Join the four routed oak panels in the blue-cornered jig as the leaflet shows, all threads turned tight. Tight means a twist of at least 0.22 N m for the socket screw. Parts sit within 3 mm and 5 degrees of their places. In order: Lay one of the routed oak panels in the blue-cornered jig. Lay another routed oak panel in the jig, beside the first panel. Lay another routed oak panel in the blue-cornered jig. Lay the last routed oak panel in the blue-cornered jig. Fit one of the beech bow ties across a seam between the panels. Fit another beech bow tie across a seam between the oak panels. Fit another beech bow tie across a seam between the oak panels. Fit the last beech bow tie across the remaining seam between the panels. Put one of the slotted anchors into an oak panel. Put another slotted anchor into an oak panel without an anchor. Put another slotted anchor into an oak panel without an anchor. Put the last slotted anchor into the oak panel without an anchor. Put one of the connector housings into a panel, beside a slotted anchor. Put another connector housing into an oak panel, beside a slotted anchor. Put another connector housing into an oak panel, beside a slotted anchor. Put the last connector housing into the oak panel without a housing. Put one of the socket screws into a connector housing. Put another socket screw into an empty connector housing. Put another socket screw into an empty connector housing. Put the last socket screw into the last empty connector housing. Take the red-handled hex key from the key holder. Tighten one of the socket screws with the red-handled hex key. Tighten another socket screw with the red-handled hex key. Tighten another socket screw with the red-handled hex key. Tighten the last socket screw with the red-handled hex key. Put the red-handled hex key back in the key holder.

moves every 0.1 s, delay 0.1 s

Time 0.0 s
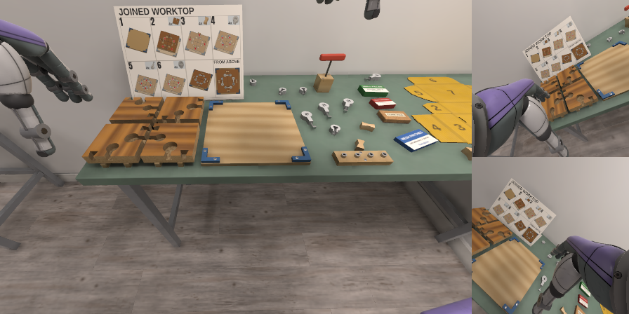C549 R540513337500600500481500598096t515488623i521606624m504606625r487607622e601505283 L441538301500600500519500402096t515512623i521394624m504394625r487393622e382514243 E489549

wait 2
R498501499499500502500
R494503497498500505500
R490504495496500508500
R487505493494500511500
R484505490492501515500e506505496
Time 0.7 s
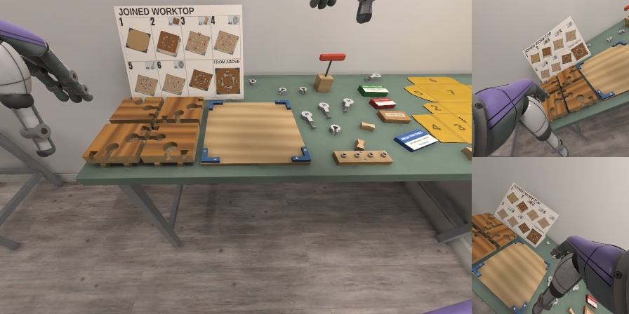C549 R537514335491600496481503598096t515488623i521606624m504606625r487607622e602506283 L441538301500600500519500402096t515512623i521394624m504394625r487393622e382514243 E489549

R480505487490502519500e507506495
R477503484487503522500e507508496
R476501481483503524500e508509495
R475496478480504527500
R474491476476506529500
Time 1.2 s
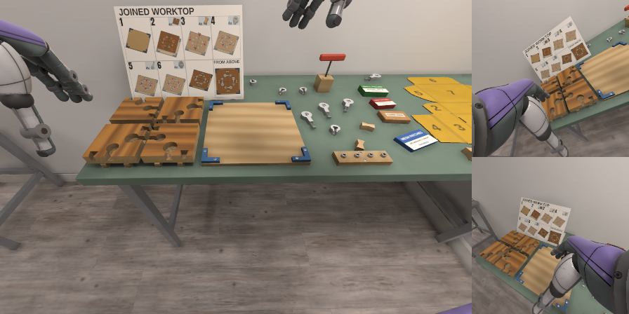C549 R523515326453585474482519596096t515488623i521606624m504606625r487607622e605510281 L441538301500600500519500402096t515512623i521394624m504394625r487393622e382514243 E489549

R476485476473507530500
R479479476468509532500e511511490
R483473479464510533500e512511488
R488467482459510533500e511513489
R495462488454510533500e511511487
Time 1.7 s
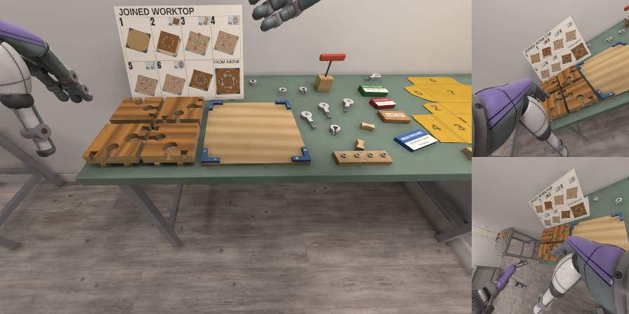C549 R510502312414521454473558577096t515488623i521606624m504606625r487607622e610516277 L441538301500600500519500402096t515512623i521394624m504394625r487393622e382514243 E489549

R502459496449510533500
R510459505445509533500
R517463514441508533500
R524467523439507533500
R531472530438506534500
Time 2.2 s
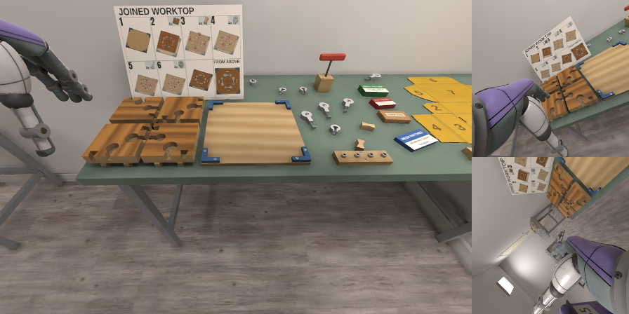C549 R515477316424435497435576509096t515488623i521606624m504606625r487607622e616522270 L441538301500600500519500402096t515512623i521394624m504394625r487393622e382514243 E489549

R539475535438507536500
R546479536441508538500
R549484532447508538500
R549493527451508537500
R548503521453508536500
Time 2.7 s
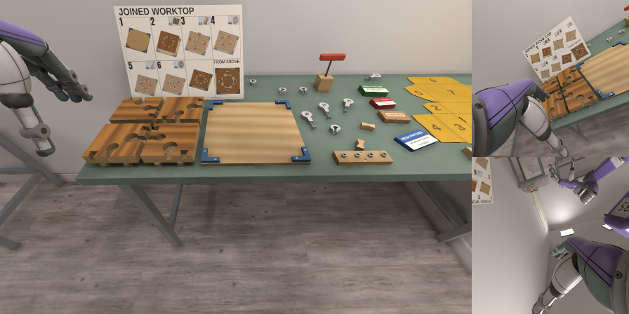C549 R540466337479444580404498473096t515488623i521606624m504606625r487607622e621526259 L441538301500600500519500402096t515512623i521394624m504394625r487393622e382514243 E489549

R546514515455509535500
R544523508457509533500
R542531502460511531500
R542538496461513528500
R543542489463515525500
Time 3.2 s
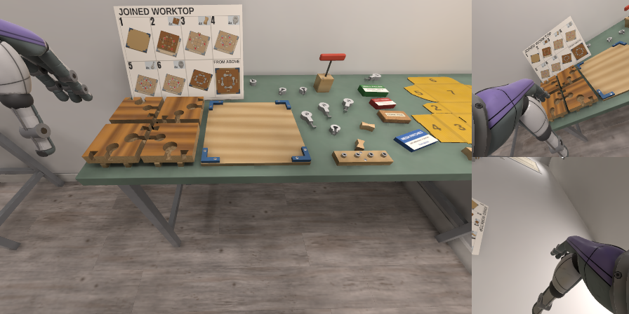C549 R566481343510518598426435519096t515488623i521606624m504606625r487607622e624526248 L441538301500600500519500402096t515512623i521394624m504394625r487393622e382514243 E489549

R543545481463516522500
R538543475466515519500e502496472
R533542468468515517500
R526538463470514514500
R521534460471513512500
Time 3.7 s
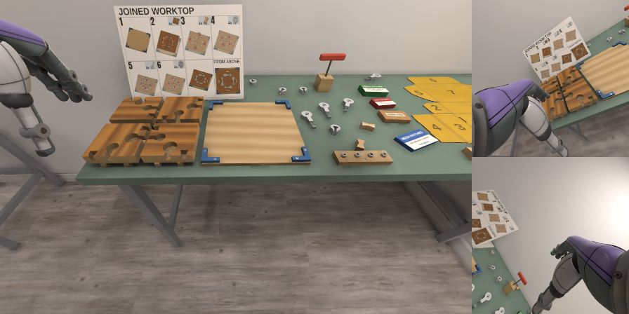C549 R586506328514577562466445576096t515488623i521606624m504606625r487607622e626525232 L441538301500600500519500402096t515512623i521394624m504394625r487393622e382514243 E489549

R516529459474511511500
R512525459477510509500
R508520461479508508500
R505515466481507506500e499498489
R504512469484506505500e499500490
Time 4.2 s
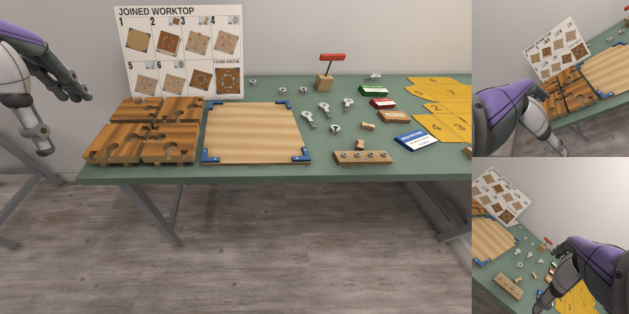C549 R593521304505598521490480597096t515488623i521606624m504606625r487607622e625523220 L441538301500600500519500402096t515512623i521394624m504394625r487393622e382514243 E489549

R503509474487505504500
R502506479490503503500
R501504485492502502500
R500502491495502501500
R500501496
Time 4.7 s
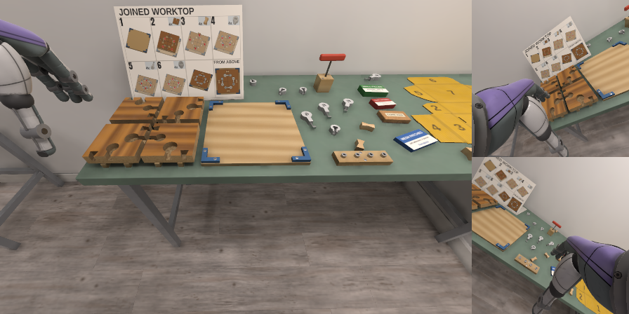C549 R594525292500600502497498600096t515488623i521606624m504606625r487607622e624522215 L441538301500600500519500402096t515512623i521394624m504394625r487393622e382514243 E489549

hold
hold
hold
B504497496
B513490488
B525482478
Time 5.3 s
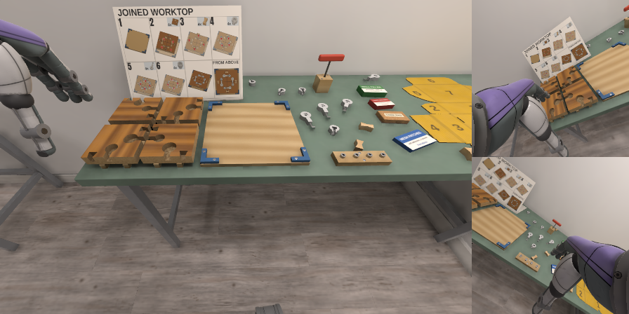C548 R594525291500600500498500600096t515488623i521606624m504606625r487607622e624522215 L441538301500600500519500402096t515512623i521394624m504394625r487393622e382514243 E489549

B534474471
B539470466
B539470465
B537472467
B529478475
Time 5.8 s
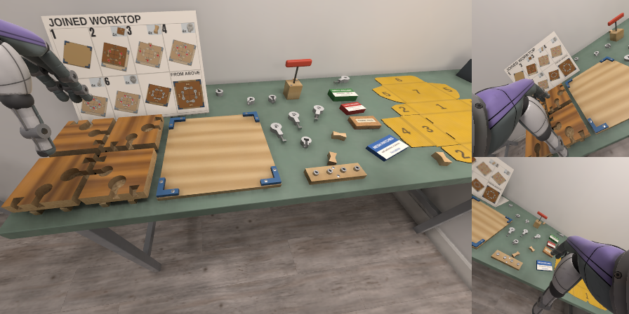C549 R594525291500600500498500600096t515488623i521606624m504606625r487607622e622522214 L441538301500600500519500402096t515512623i521394624m504394625r487393622e381514239 E489549

B520485482
hold
hold
hold
hold
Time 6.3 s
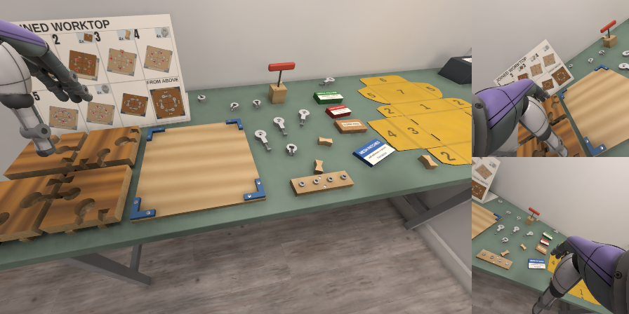C549 R594525291500600500498500600096t515488623i521606624m504606625r487607622e624522215 L441538301500600500519500402096t515512623i521394624m504394625r487393622e383514244 E489549

hold
hold
hold
hold
Lr500502500
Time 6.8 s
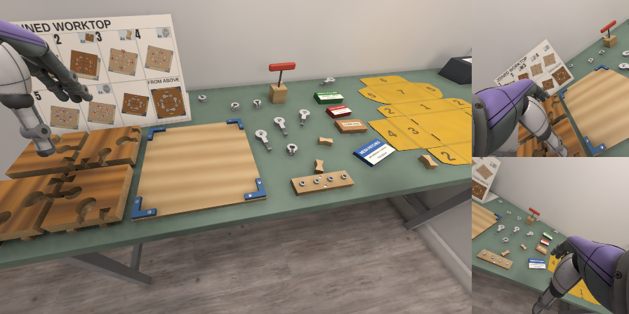C549 R594525291500600500498500600096t515488623i521606624m504606625r487607622e624522215 L441538301500600500519500402096t515512623i521394624m504394625r487393622e382514243 E489549

Li501500500m501500500r500520501
Li502500500r501552487
Li502500500m502500500r502562457
Lr502541447
hold
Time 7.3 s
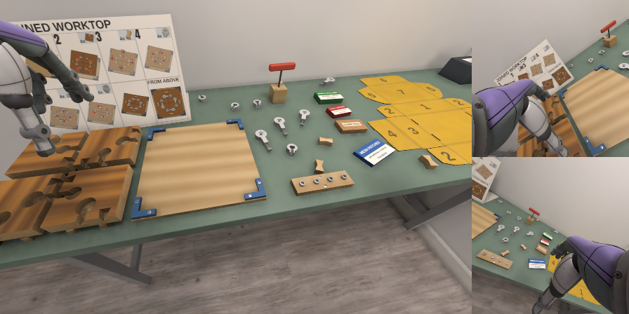C549 R594525291500600500498500600096t515488623i521606624m504606625r487607622e624522215 L441538301500600500519500402096t515512623i523394624m506394625r489456594e382514243 E489549

Lr501502487
Lr500500495
L500499500t500497501i501504501m500503500r500500497
L500492500t500495502i500505502
L498487503t500481504i500512503m500510501r500500497
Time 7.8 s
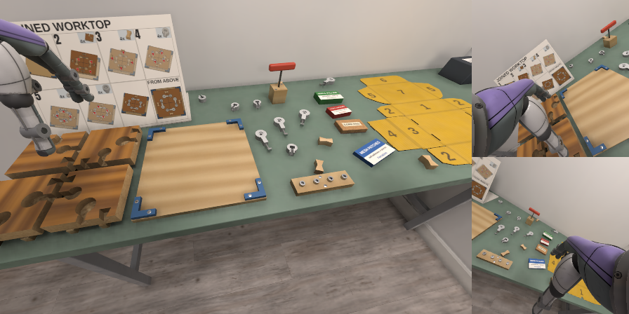C549 R594525291500600500498500600096t515488623i521606624m504606625r487607622e624522215 L441538301500600500519500402096t515511623i524397625m506395625r490460567e382514243 E489549

L490500514t500497501i500501500m500501500r500500499
L482518527t500503499m500500499
L476532536m500497499r500500501
L473539540
L471543541501501500500i500499500e497519499
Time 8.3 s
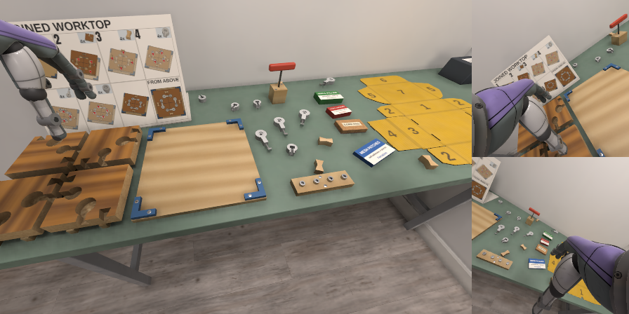C549 R594525291500600500498500600096t515488623i521606624m504606625r487607622e624522215 L433545313500600499519499402094t515507624i524399625m506398625r490460566e382518244 E489549

L471543541
L472543540
L473543540
L475541536
L480537529
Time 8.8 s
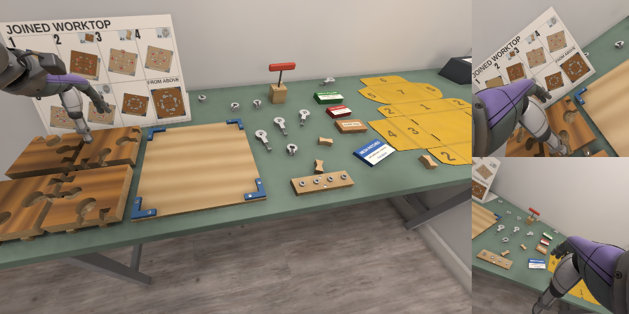C549 R594525291500600500498500600096t515488623i521606624m504606625r487607622e624522215 L418568335500600499518499402095t515508624i524398625m506398625r490460566e382528247 E489549

L488529518
L495521508e502505504
L499511502
L500503500
hold
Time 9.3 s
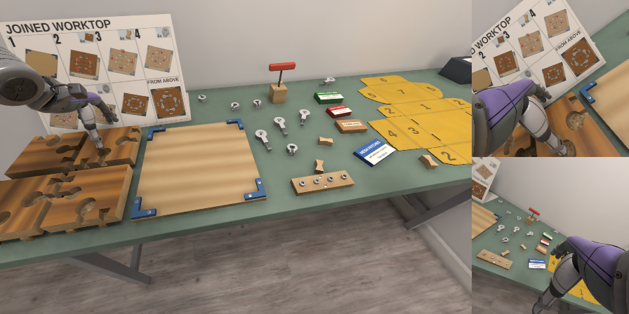C549 R594525291500600500498500600096t515488623i521606624m504606625r487607622e624522215 L414579342500600500518500402095t515508624i524398625m506398625r490460566e384533250 E489549

L500500500500501500500
hold
hold
L500504501
L500508501
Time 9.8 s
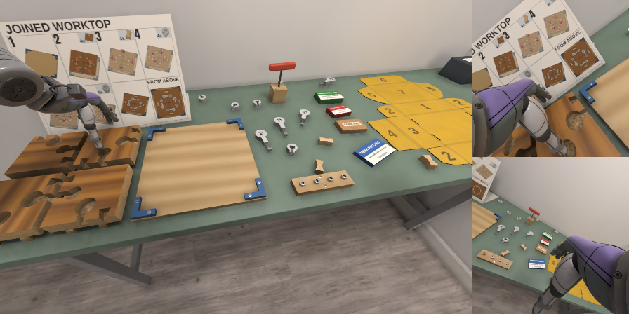C549 R594525291500600500498500600096t515488623i521606624m504606625r487607622e624522215 L414579342500600500517500401095t515508624i524398625m506398625r490460566e384533250 E489549

L500511500
L500512500
L500511500
L500508500
L500505500
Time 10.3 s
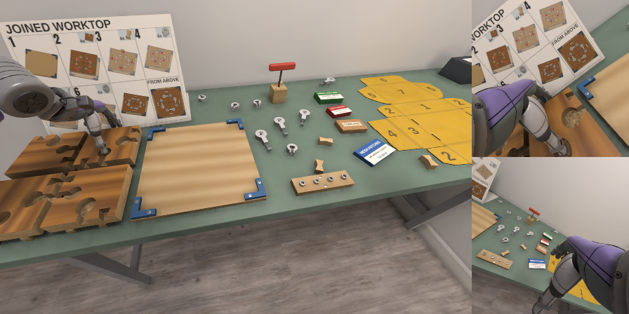C549 R594525291500600500498500600096t515488623i521606624m504606625r487607622e624522215 L414585342500600500517500401095t515508624i524398625m506398625r490460566e384535250 E489549

hold
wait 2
Lt500494500i500505500m500506500
hold
Lt500494500i500504499m500506500
Lt500494500i500504500m500506500
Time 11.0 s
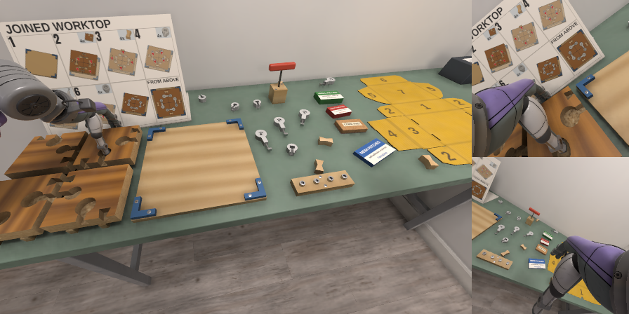C549 R594525291500600500498500600096t515488623i521606624m504606625r487607622e624522215 L414586342500600500517500401086t515503624i524403626m506402625r490460566e384535250 E489549

Lt500494500i500505500m500506500
Lt500499500i500506500m500501500
Lt500491501i500504501m500504501
Lt501472500i499511501m500512500r500499498
Lt502455495i499519501m500520498r500500497
Lt503451491i498524499m500523496
Lt503453491m500524496r500500497
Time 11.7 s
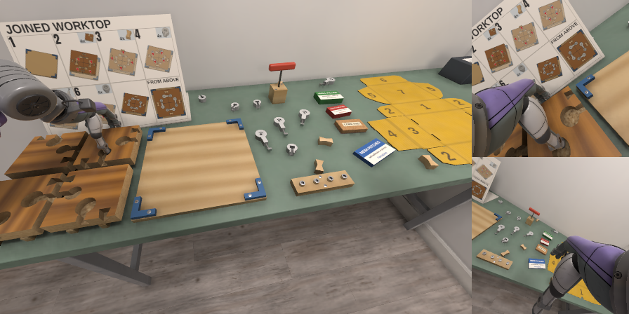C549 R594525291500600500498500600096t515488623i521606624m504606625r487607622e624522215 L414586342500600500517500401077t515498625i524407626m506407625r490459564e384535250 E489549

Lr500500497
hold
Lr500499497
hold
hold
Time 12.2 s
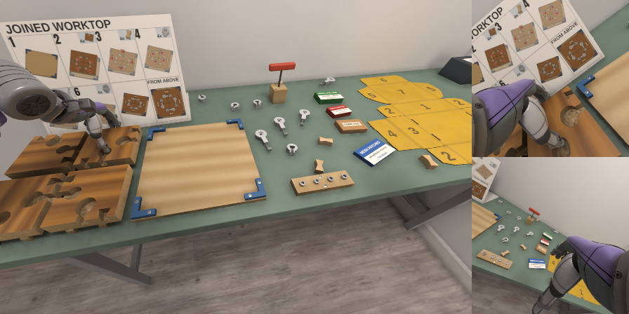C549 R594525291500600500498500600096t515488623i521606624m504606625r487607622e624522215 L414586342500600500517500401076t515497624i523407625m506407625r490459560e384535250 E489549

L500493500t503454492r500499498
L500484500
L501474500500501500500
L505471500500503500500r500499498
L518479502500511500500
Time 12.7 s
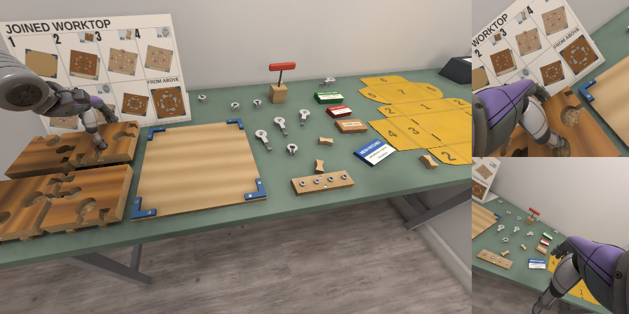C549 R594525291500600500498500600096t515488623i521606624m504606625r487607622e624522215 L414580342500600500516500401076t515498625i523407625m506407625r490458557e384533250 E489549

L534490504500519500500e506494511
L547497505499526500500e509497516
L555499506499531500500e514500523
L560499506500533500500e518503527
L561498506500534499500e521503528
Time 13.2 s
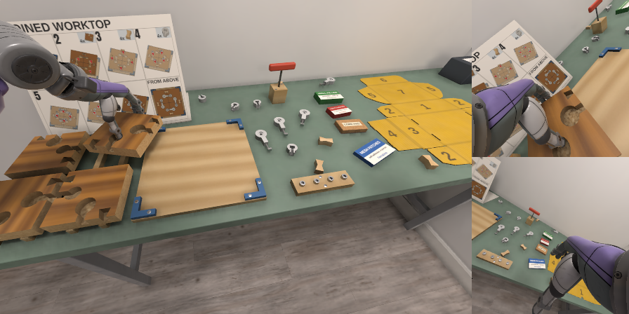C549 R594525291500600500498500600096t515488623i521606624m504606625r487607622e624522215 L434574344500600499478499403076t515498625i523407625m506407625r490457555e388531257 E489549

L562500506500535499500e527504533
L563500507500536500500e532505534
L561499506500535500500e538505535
L562498506500535500500e544506534
L556499506500532500500e547504531
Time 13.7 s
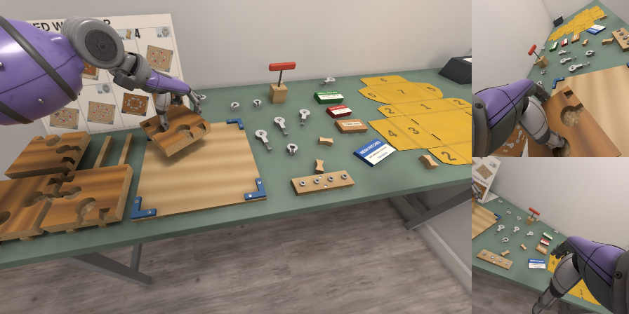C549 R594525291500600500498500600096t515488623i521606624m504606625r487607622e624522215 L468574347500600499422499437076t516498625i523406625m506407625r490457555e404534275 E489549

L551501505500529500500e548503527
L541507504501523500500e542505520
L529516502501516500500e532507514
L515519501500509500500
L505517501
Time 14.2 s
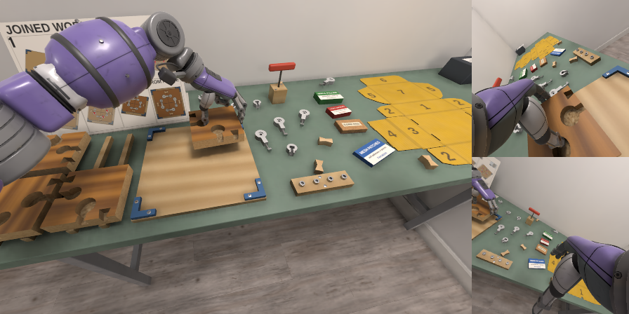C549 R594526291500600500498500600096t515488623i521606624m504606625r487607622e624522215 L492578349500600499402500480076t516498625i523406625m506407625r490457555e427537287 E489549

L501509500
hold
hold
hold
hold
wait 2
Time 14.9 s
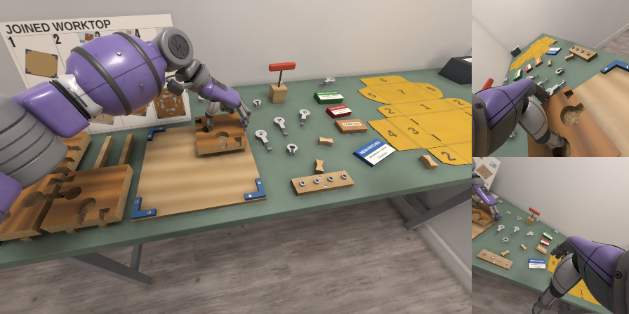C549 R594525291500600500498500600096t515488623i521606624m504606625r487607622e624522215 L494583349500600499402500482076t516498625i523406625m506407625r490457555e429539288 E489549

L499502500500501500500
L499506500500502500500
L499508500
L500507500
L500504500
hold
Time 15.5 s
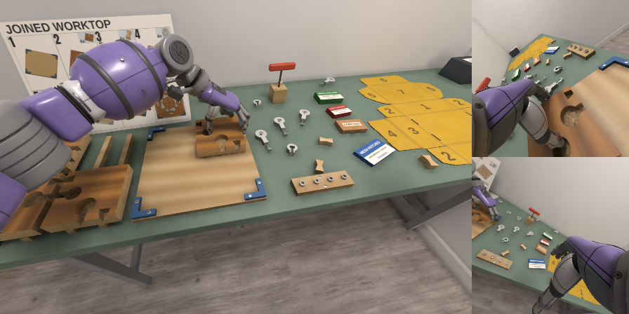C549 R594525291500600500498500600096t515488623i521606624m504606625r487607622e624522215 L493586349500600499401500484076t516498625i523406625m506407625r490457555e429541288 E489549

hold
hold
hold
L500499500500499500500t502454492i499524500
hold
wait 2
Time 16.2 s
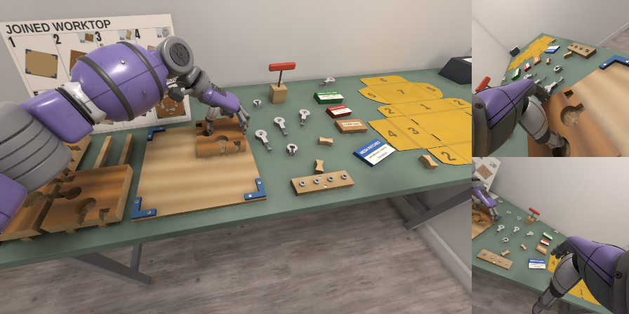C549 R594525291500600500498500600096t515488623i521606624m504606625r487607622e624522215 L493586350500600499401500483076t515498625i524406626m507407625r490457555e429542288 E489549

hold
hold
L501499499
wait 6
L500500500t500476499i499512501m499512499
L500501500t499500500i500501500m500501500
Lt500501500i500499500m500499500
Lt500501500i500498500m500499500
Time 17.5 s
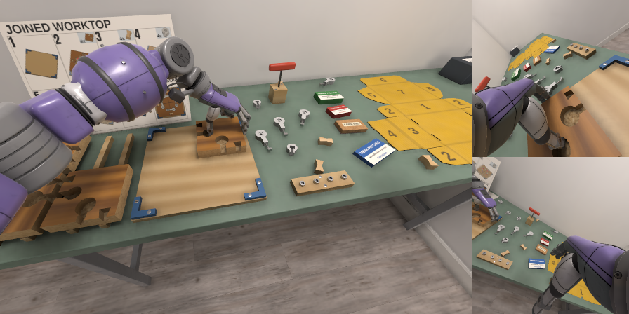C549 R594525291500600500498500600096t515488623i521606624m504606625r487607622e624522215 L494587349500600499401500483079t515500624i524406625m506406625r490457555e429542288 E489549

Lt500501500i500498500m500498500
L500500499t500501500i500498500m500497500
Lt500509499i500496500m500492500r500502504
L500499500t500507500i500495500m500494500r500501505
L500498500t500504500i500497500m500498500r500501505
L500496500i499500500m500502500r500501506
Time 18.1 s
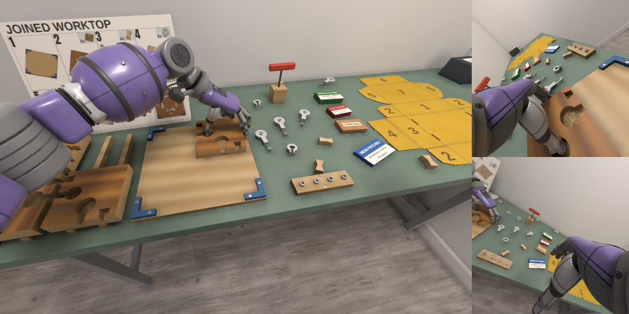C549 R594525291500600500498500600096t515488623i521606624m504606625r487607622e624522215 L494587349500600499401500483094t515508624i524400625m506398625r490459559e429542288 E489549

L500491500500499500500t500498500i500501500r500501505
L498485500i500501500r500501504
L492481496500495500500
L484480490500490500500
L472487483500483500500r500500501e457491481
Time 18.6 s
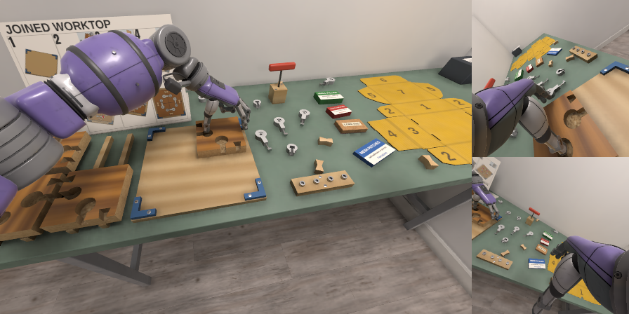C549 R594525291500600500498500600096t515488623i521606624m504606625r487607622e624522215 L492580348500600499402500480092t515507624i524400625m506400625r490460565e426539287 E489549

L462494477500477500500e447491472
L455498472500472500500
L452498470500469500500
L450497468500468500500
L451497469499469499500
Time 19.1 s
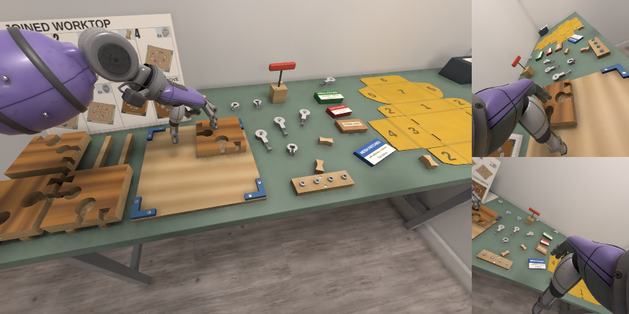C549 R594525291500600500498500600096t515488623i521606624m504606625r487607622e624522215 L471576336500600500421500439092t515507624i524400625m506400625r490460566e399534270 E489549

L449498468499468499500
L450498469499468500500e472492453
L450498469499468500500
L452497470499469500500
L455498472499471500500
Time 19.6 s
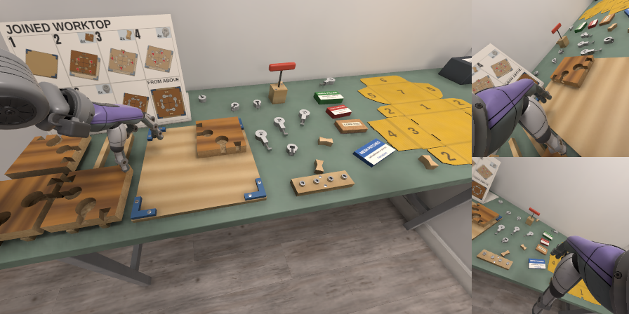C549 R594525291500600500498500600096t515488623i521606624m504606625r487607622e624522215 L443575319501600501470501405092t515507624i524400625m506400625r490460566e381532244 E489549

L459499475499474501500
L467502480499479501500
L475505485500485500500
L485510491500491500500
L494513497499496500500
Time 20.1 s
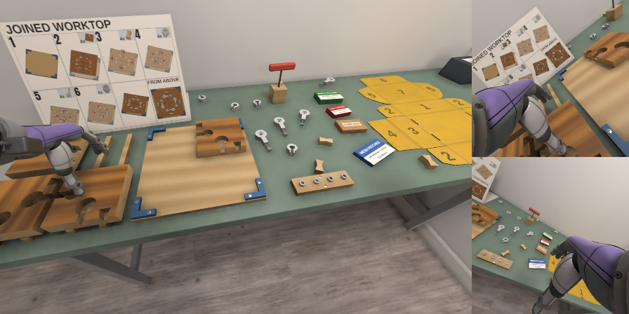C549 R594525291500600500498500600096t515488623i521606624m504606625r487607622e624522215 L423575307500600501514501401092t515507624i524400625m506400625r490460566e376531225 E489549

L499509500
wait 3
L500500500
hold
hold
L500504500
